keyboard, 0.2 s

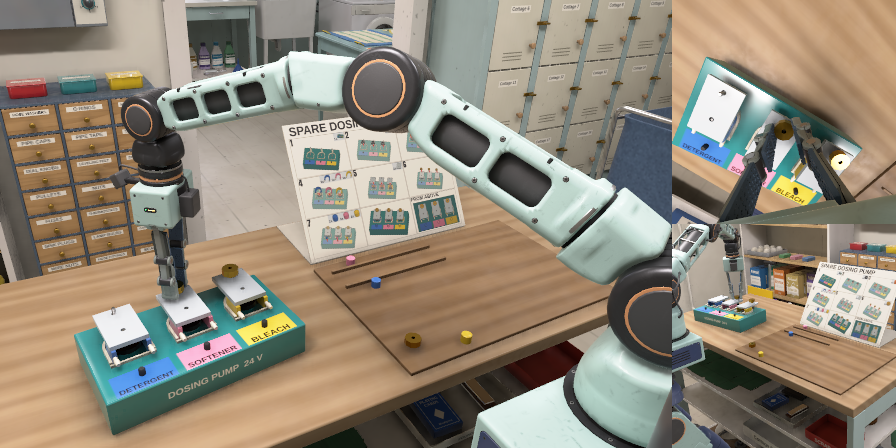R -250 516 766, 0 100 0, 14 0 99, 26. Base. Camera 635, 1 46 89, 100 -3 0

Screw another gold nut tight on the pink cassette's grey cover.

> d1 e24 x10
